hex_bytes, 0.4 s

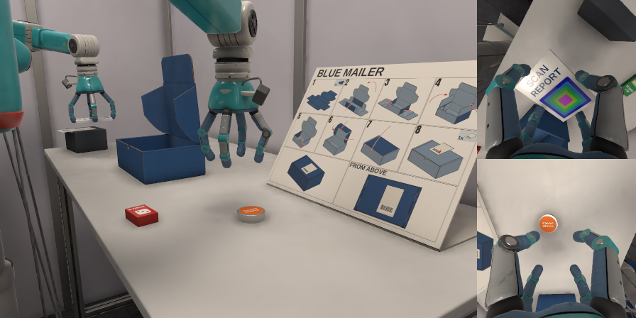R -10 130 637, 0 100 1, -96 -1 27, 70, tips 0 -42 123, 41 0 123, 0 42 123, -42 0 123. L -455 112 1178, 3 100 2, -43 -1 90, 68, tips 0 45 123, 57 0 123, 0 -37 123, -56 0 124. Base. Camera 244, 0 21 98, 100 2 0

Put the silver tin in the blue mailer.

7EC6CB9507FE80485575980080F8008008008008007EF7FF80E8007FB72237A8188087C885C930800800800800800800800800800800800800800800800
